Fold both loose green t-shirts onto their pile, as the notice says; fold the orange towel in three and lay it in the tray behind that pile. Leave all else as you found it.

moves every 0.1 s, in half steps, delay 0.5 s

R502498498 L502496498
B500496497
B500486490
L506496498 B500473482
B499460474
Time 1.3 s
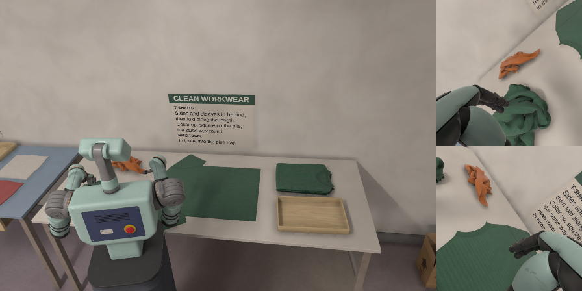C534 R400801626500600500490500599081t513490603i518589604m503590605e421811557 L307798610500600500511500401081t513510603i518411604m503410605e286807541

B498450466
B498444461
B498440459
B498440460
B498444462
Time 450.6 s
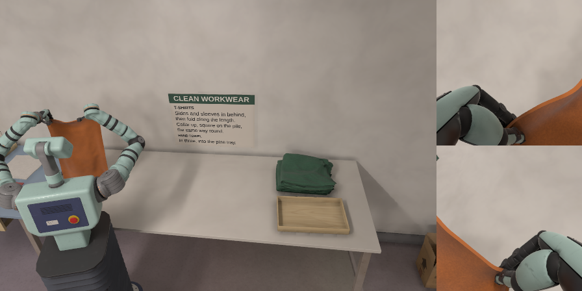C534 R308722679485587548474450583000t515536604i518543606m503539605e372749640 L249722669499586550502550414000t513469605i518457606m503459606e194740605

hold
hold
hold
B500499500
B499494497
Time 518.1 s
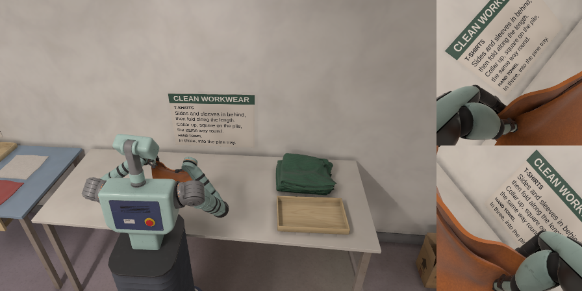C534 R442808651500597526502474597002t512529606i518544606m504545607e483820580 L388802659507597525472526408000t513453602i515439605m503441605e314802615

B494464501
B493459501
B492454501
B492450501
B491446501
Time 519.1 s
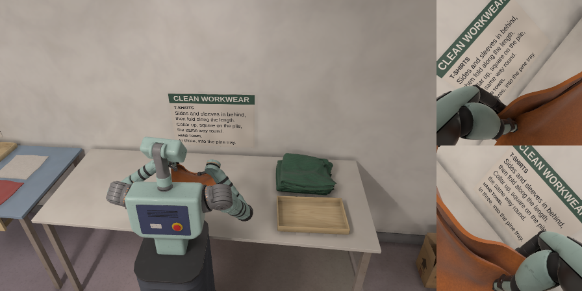C534 R479808641500597526501474597002t512529606i518544606m504545607e522820570 L425802649507597525472526407000t513453602i515440605m503441605e352802604

B488430501
B488429501
R502496496 B488428502
B488428502
B488428501
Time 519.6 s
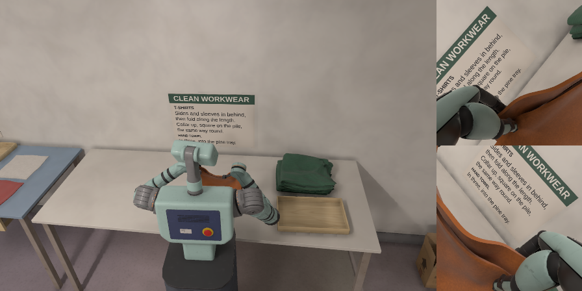C534 R514808632500597526501474597002t512529606i518544606m504545607e556820562 L460802639507597525473526407000t513453602i515440605m503441605e387802595

B488429501
B488430501
B488432501
B489434501
B490436501
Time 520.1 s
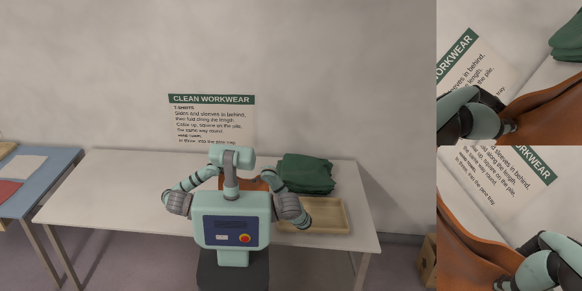C534 R549807623500597526500474597002t512529606i518544606m504545607e587820554 L494802630507597525473526407000t513453602i515440605m503441605e417802586

B490439501
B490442502
B491445501
B491449501
B492454501
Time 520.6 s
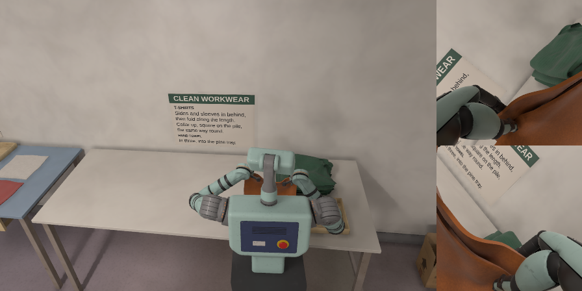C534 R586807613500597526500474597002t512529606i518544606m504545607e625820545 L531802621507597525473526407000t513453602i515440605m503441605e455802576

B493458501
B494463501
B495468501
B496473500
B496479500
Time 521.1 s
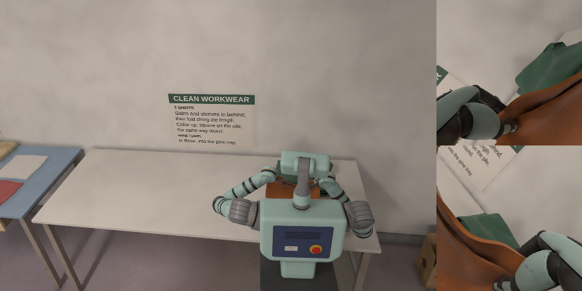C534 R618808605499597526500474597002t512529606i518544606m504545607e660820536 L563802612506597525474526407000t513453602i515440605m503441605e490802567

B497485500
B498490500
hold
hold
hold
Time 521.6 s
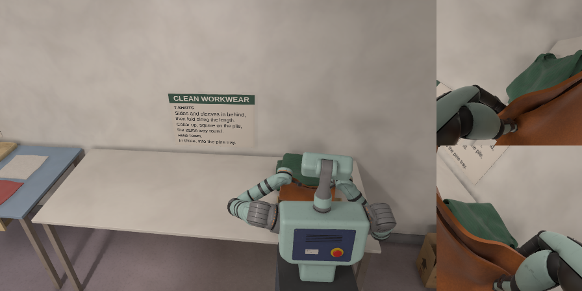C534 R634808602499597526499474597002t512529606i518544606m504544607e676820532 L579802609506597525474525407000t513453602i515440605m503441605e506802563

hold
hold
hold
hold
hold
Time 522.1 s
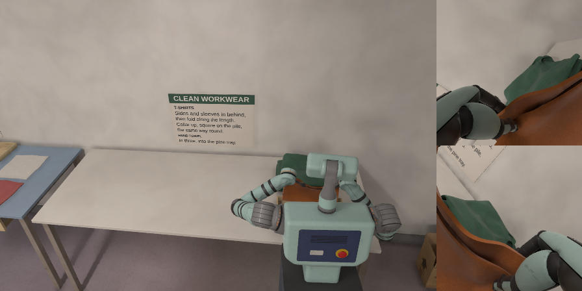C534 R636808601499597526499474597002t512529606i518544606m504544607e679820532 L581802608507597525474526407000t513453602i515440605m503441605e509802562

hold
hold
R507500510498500500500 L507500510498498500500
R515504525496498500500 L515504521496498502500
R516504529494498500500 L517506525496498502500
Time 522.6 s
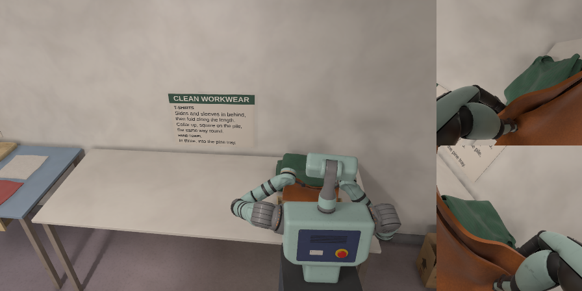C534 R636808601499597526499474597002t512529606i518544606m504544607e679820532 L581802608507597525474526407000t513453602i515440605m503441605e509802562

R516504529494498500500 L517506527496498502500
R516504529494498500500 L515504525496498502500
R517504527496498500500 L515504525496498500500
R517504527496498500500 L515504525494498500500
R515506527494498500500 L515506523496498502500
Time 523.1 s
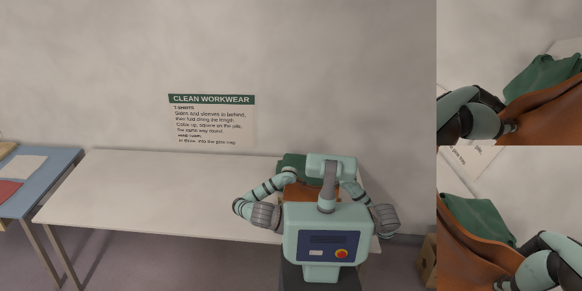C534 R638809605500597524498476597002t512529606i518544606m504544607e680819533 L583803611506597523475523406001t513453602i515440605m503441605e511802563

R509514521 L509514519498498502500
R503522514498500500500 L503522514498500500500
R501526510498500500500 L499524510498500500500
R499526510498500500500 L499526510498500500500
R499526512496500500500 L499528510498500500500
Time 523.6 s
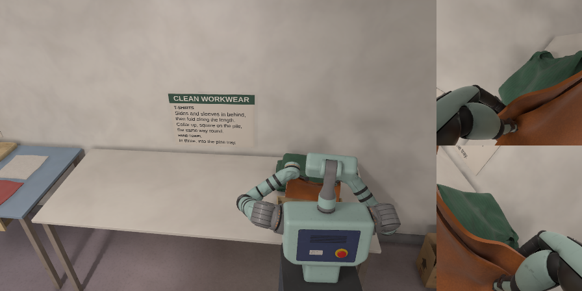C534 R643811614499598517497483598002t512529606i518543606m504544607e683815537 L588806619504598517476517404001t513454602i515440605m503441605e517799567

R501524512 L499524510498500500500
R500514506 L500514506498500500500t506468477i502530488m500513495
hold
hold
Lm501514495
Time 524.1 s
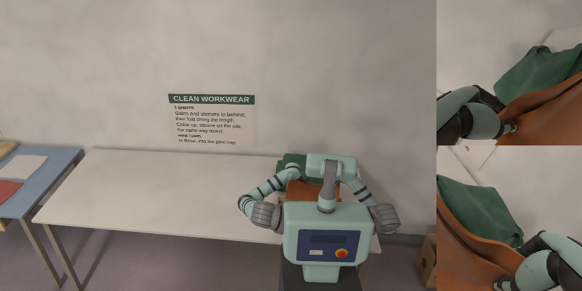C534 R644819618499599515496485599002t512529606i518543606m504544607e683816536 L589814623503599515476515404001t513454602i515440605m503441605e518801567

hold
hold
hold
hold
hold
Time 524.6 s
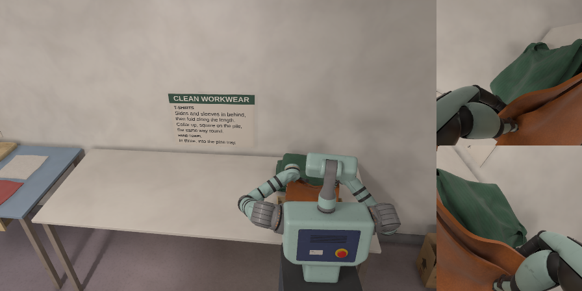C534 R644821619499599514496486599002t512529606i518543606m504544607e683816536 L589816624503599514476514404000t513454602i517440606m503441605e518801566

hold
hold
hold
R500498498 L500498498
R500508498 L500508500
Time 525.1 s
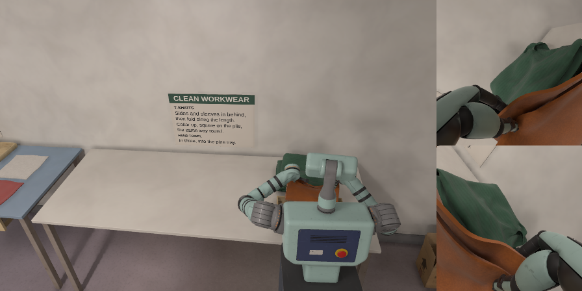C534 R644821619499599514496486599002t512529606i518543606m504544607e683816536 L589816624503599514476514404000t514454602i517440606m503441605e518801566

R500520500 L500518500
R498524500 L500522500
R498522498 L498522496
R497522486504500500500 L497522482504500498500
R498520472508500500500 L494520468508500498500
R496518466508500500500 L494520460510500499500
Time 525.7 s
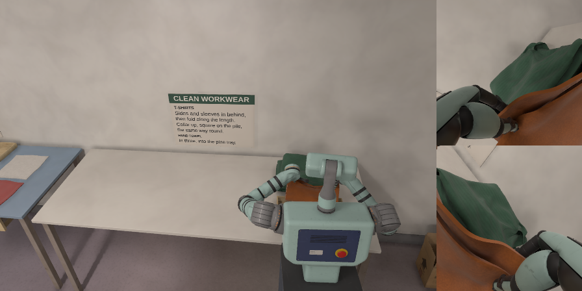C534 R644822619499599514496486599002t512529606i518543606m504544607e683816536 L589817625503599514476514404000t514454602i517440606m503441605e518801566

R496520466508500500500 L496522458508500496500
R498522468508500500500 L496522458508500496500e481520475
R498520468508500500500 L496522460508500498500
R496520468508500500500 L494522464508500498500
R496520470508500500500 L496524466506500498500
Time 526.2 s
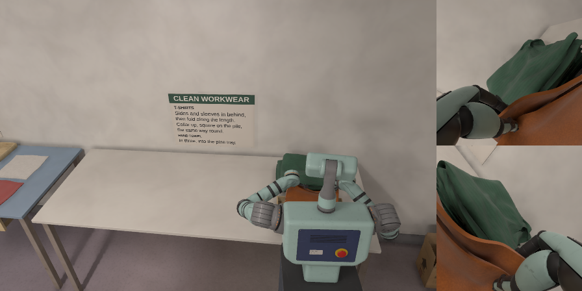C534 R643830616499598518497482598002t512529606i518544606m504544607e684820528 L588824621504598517477518404000t514454602i517440606m503441605e515807561

R496520472508500498500 L496524466506500498500
R498520470506500498500 L496522468506500498500
R498520470506498500500 L496522468506500498500
R496520472506498500500 L496524466506500498500
R496520472506500500500 L496524466506500498500
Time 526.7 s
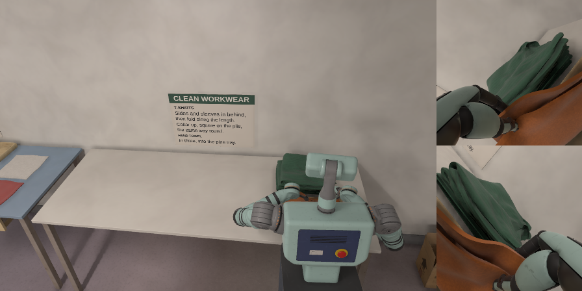C534 R643835608499597525497475597002t512529606i518544606m504544607e686824518 L588830611506597525477525406000t514453602i517440606m503441605e511812554

R498520472508500500500 L496524468508500498500e487510477
R497518474508500500500 L496524472508500498500e487508479
R497516478508500500500 L497526474506500498500e489508479
R497518480508500500500 L497526476506500498500
R499518480508500500500e504500472 L495526476508500498500
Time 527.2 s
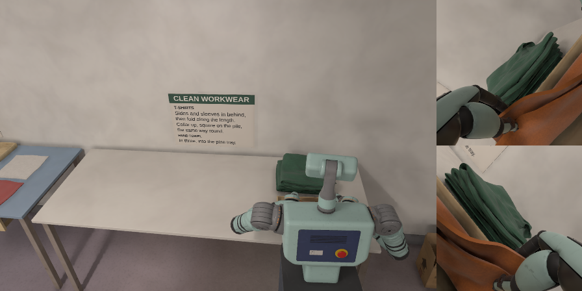C534 R642842600499595532496468595002t512529606i518544606m504545607e687827505 L587838602508595531477532408000t514453602i517440606m503441605e507818545

R499516480508500500500e501500474 L495526474508500498500
R497514480506500500500e497502474 L497524476506500498500
R497508488504500500500e497502484 L499512486504500498500
Re498500496
hold
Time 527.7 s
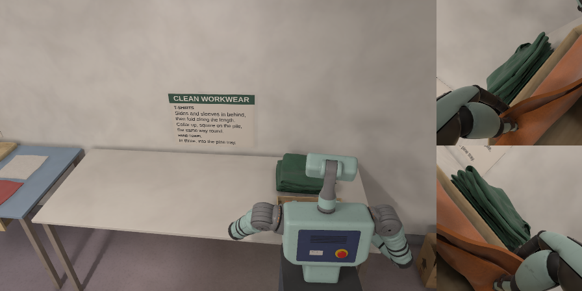C534 R641848594498592539496461592002t512529606i518544606m504545607e687827496 L586846595509592537478538410000t514453602i517440606m503441605e504820539

hold
hold
hold
R500496496
hold
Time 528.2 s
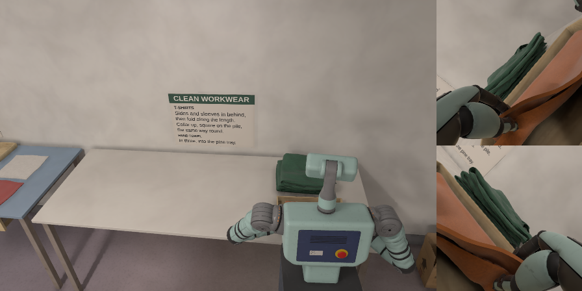C534 R641851591498591542496458591002t512530606i518544606m504545607e687827492 L585850591510591541478542412000t514453602i517439606m503441605e503821536

R500496498
hold
hold
Rt507544472m501483489 Lt505469477
Rt504533483i498481490m500491493 Lt503481488i500523492m501510496
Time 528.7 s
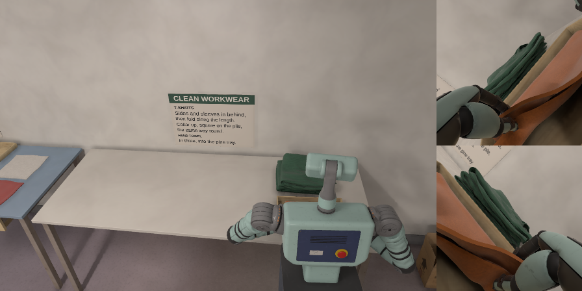C534 R641851591498591542496458591002t512530606i518544606m504545607e687827492 L586850591510591541478542412000t514453602i517439606m503441605e503821536

Rt501508496i499502498m500506497 Lt500506500i500509498m500502499
Rt500488499i500519500m501512498 Lt499529502i500499499m500497499
Rt501484499i500518499m501515499 Lt499529502i499497500m500496500
Rt501482499i500517498m501516499 Lt499530499i500494500m500495500
Rt500491500i500506499m500509500 Lt499514499
Rt500498500i500501500m500503500 Lt499504500i500499500m500499500
Rm500499501
Rt500502500 Lt500498501
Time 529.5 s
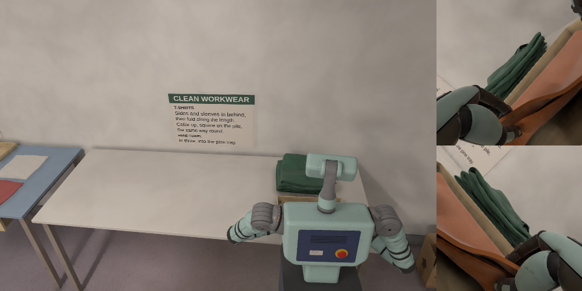C534 R641851591498591542496458591022t512523605i518558606m504556605e687827492 L586850591510591541478542412021t513473604i518440605m503439605e503821536

hold
hold
hold
hold
L500498498e494478534
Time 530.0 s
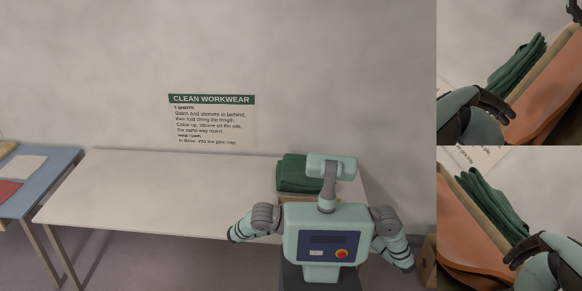C534 R641851591498591542496458591036t513515604i518564605m504564605e687827492 L586850591510591541478542412036t512485604i517437605m503436605e503821536

Le490454568
Le494442580
Le502438578
L498496498e508436575
R500496496 Le514438565
R499494486 L497492490e510464537
R497490478 L497488480e502490508
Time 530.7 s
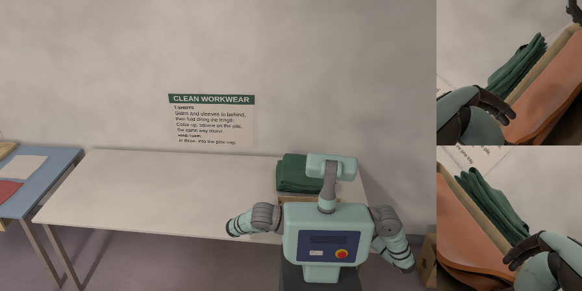C534 R641851591498591542496458591036t513515604i518564605m504564606e687827492 L586850591510590541478543412036t512485605i517437605m503436605e502817543

R498488472 L497488474
R496486472 L497488476
R496484472498500500500 L495484478498500502500
R496478472494500500500 L497478478496500502500
R498476472492500500500 L497478476494500502500
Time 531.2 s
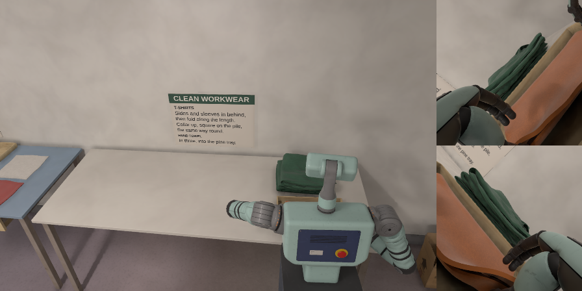C534 R641850589498591542496458591036t513515604i518564605m504564606e687827490 L585849589510591541478542412036t512485605i517437605m503436605e503802560

R497472474492500500500 L499474478492500502500e498500500
R499456486486502499500e497504522 L501458490484498503500e501488510
R498440498476502499500 L500442504478498507500e503478518
R498432502472500498500 L502436508474500507500e507474522
R498430504472498498500 L501434510474500507500e511472527
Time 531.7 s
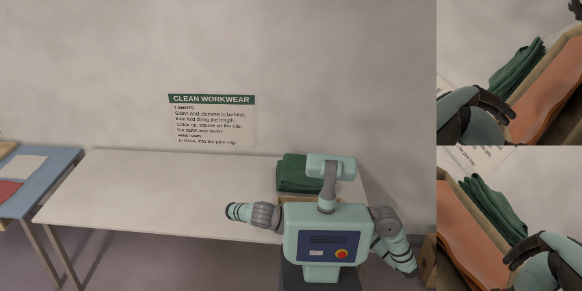C534 R640845581498592539496461592036t513515604i518564605m504564606e687827485 L585845583509592538478539411036t512485605i517437605m503436605e502804557

R499426512474500499500 L501428514476500507500e514464533
R501422520476500499500e422510608 L503422520478500507500e518454539
R501420522476500499500e425494620 L505422522478500507500e518442541
R499420524476500499500e451472626 L505422522478500505500
R499426526480498499500e561424630 L503428520480500505500
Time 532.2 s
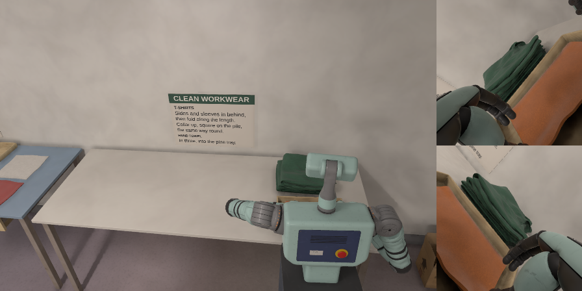C534 R640831580499598520496480598035t513516604i518564605m504564606e681830498 L585831583505598519477519405036t512485605i517437605m503436605e503798562

R501432524482498499500e642380618 L503436518482500505500
R509448513484502499500e620384583 L503450512486500503500
R508470502 L502472504
hold
hold
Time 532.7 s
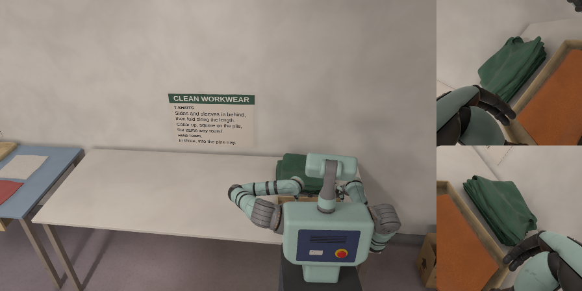C534 R639811585499600499495501600035t513516604i518564605m504564606e674824530 L585811588500600498476498403036t512485605i517437605m503436605e507782572

hold
hold
hold
R502498500 L502500498
R500498498
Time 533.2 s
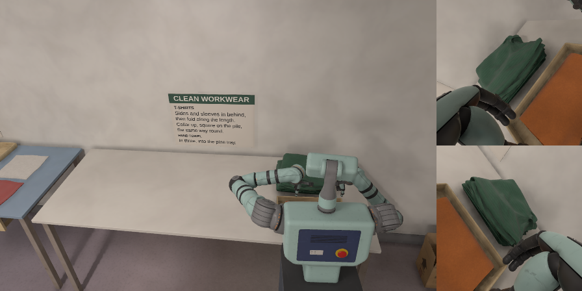C534 R641804587500600492496508600035t513516604i518564605m504564606e689808540 L585804590498600492476492403036t512485605i517437605m503436605e508776575

hold
hold
hold
R500488500t500494500i500505500m500505500 L500488500500500502500t500505500i500495500m500495500
R500478502498500500500t500489500i500511500m500511500 L500478502498500502500t500511500i500489500m500490500
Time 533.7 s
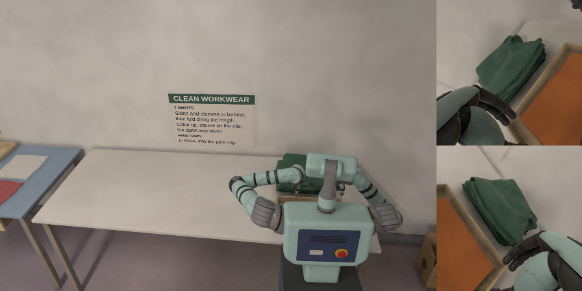C534 R641805587500600492496508600035t513516604i518564605m504564606e689809540 L586805590498600492476492403036t512485605i517437605m503436605e508776575

R500474502t500484500i500516500m500515500e527454522 L500474502t500516500i500484500m500485500
R500474502t500482500i500517500m500517500 L500474500t500518500i500483500m500483500
R500474500498500500500t500483499i500513500m500516500 L500474502t500517498i500485499m500483500
R500474500i500509499 L500474502498500500500i500490498
Ri500505499m500506499
Re504490502
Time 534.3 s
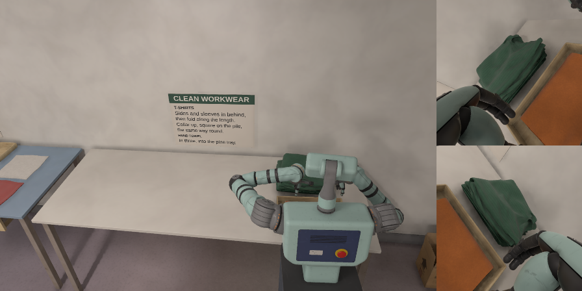C534 R641803588500600491496509600044t513511604i518568605m504568606e691805542 L586803591497600491476491403044t512489605i517432606m503432605e508774576

R498496498
L498496498
hold
hold
B495500500
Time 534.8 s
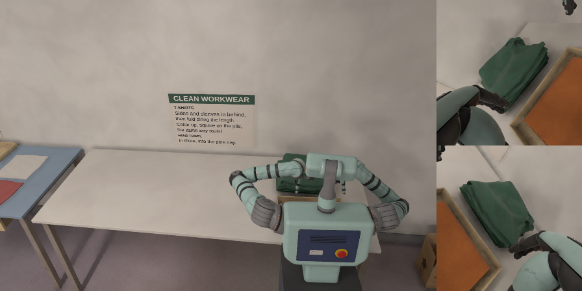C534 R641797588500599490496510599081t513490603i518588605m504589606e696796546 L586797591497599490476490403081t512510603i518413605m503411605e509769577

B484501500
B470503500
B458504500
B449504500
B443505499
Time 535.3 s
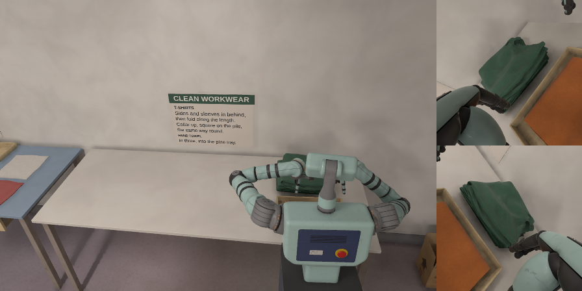C534 R641797588500599489496511599081t513489603i518589604m504590605e697794545 L586797591497599489476489404081t512511603i517414605m503411605e508769576

B440505499
B442505500
B449504500
B458504500
B469503500
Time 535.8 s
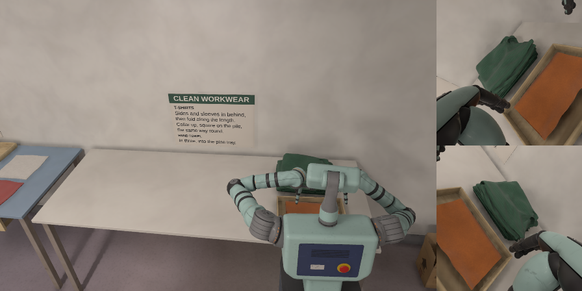C534 R637797563500600490496510599081t513489603i518589604m504590605e694794522 L582797567497599490476490403081t512511603i517414605m503411605e505768553

B483501500
R502500506
hold
hold
hold
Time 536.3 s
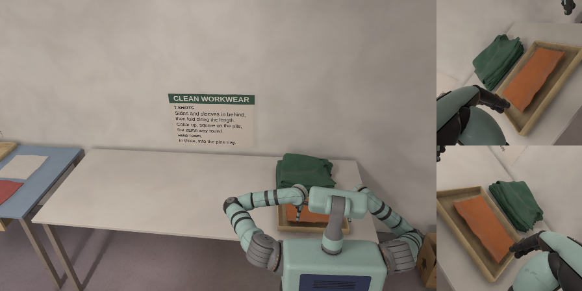C534 R633797538500600490496510599081t513489603i518589604m504590605e689795496 L578797541497599490476490403081t512511603i517414605m503411605e501769527

hold
hold
hold
hold
hold
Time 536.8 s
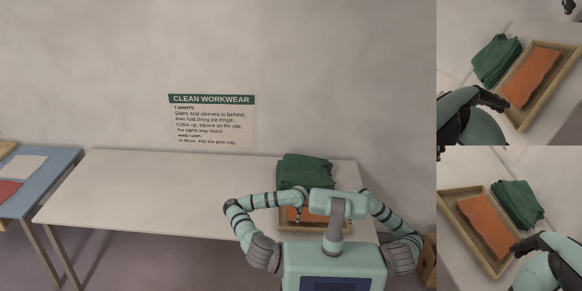C534 R633798539500599489496511599081t513489603i518589604m504590605e689795495 L578798542497599489476489404081t512511603i517414605m503411605e501769526

hold
hold
hold
hold
hold
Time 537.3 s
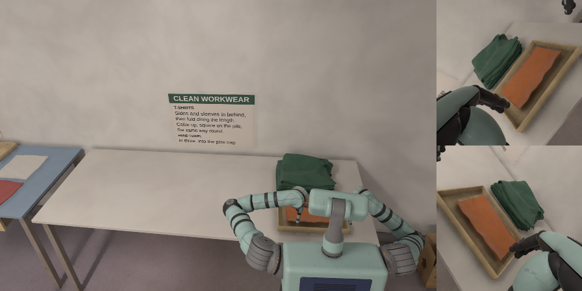C534 R633797537500599490496510599081t513489603i518589604m504590605e689795495 L578797541497599490476489404081t512511603i517413605m503411605e501769526

hold
hold
hold
hold
hold
hold
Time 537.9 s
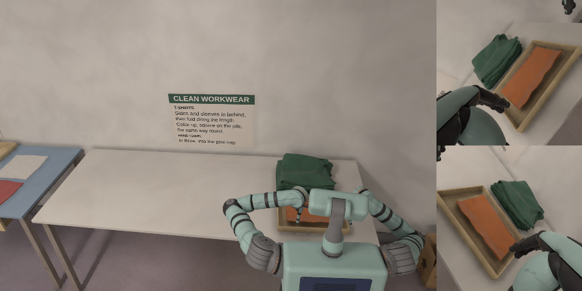C534 R633797537500599490496510599081t513489603i518589604m504590605e689794495 L578797541497599490476489404081t512511603i517413605m503411605e501769526

hold
hold
hold
hold
hold
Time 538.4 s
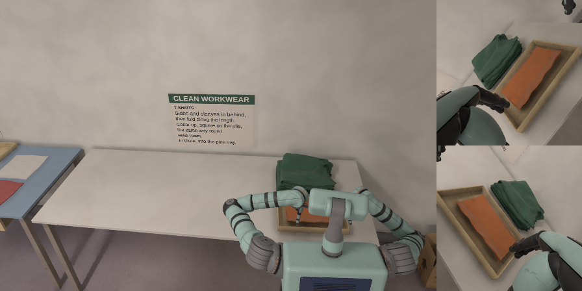C534 R633797537500599490496510599081t513489603i518589604m504590605e689794495 L578797541497599490476489404081t512511603i517413605m503411605e501769526

hold
hold
hold
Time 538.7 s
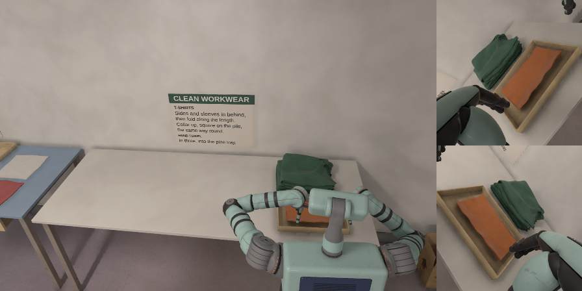C534 R633797538500599490496510599081t513489603i518589604m504590605e689794495 L578797541497599490476489404081t512511603i517413605m503411605e501769526

hold
hold
hold
hold
hold
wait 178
done
